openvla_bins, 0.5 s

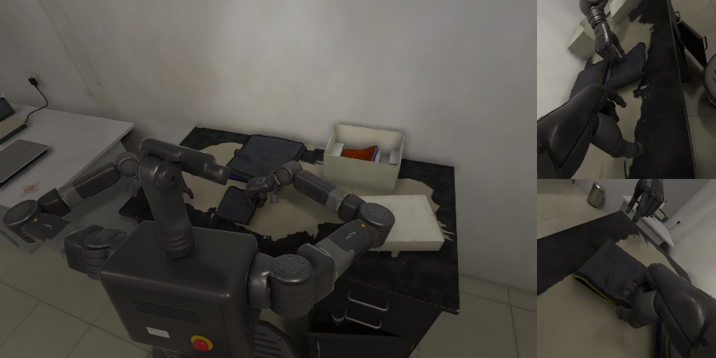R -51 92 1135, -9 67 74, -95 -28 14, 8, tips 15 30 124, 15 63 125, 6 43 75, -10 40 66, -22 39 59. L -325 71 1113, 11 64 76, -99 17 0, 48, tips 15 -4 124, 15 -90 125, 6 -44 74, -10 -40 66, -22 -39 59. Base. Camera 870, -10 -71 -70

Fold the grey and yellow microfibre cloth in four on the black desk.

125 127 128 128 128 128 1 129 132 128 129 123 128 128 128 128 128 128 128 128 128 128 128 128 128 128 128 128 127 128 128 128 128 128 128 128 128 128 128 128 128 128 128 128 128 128 128
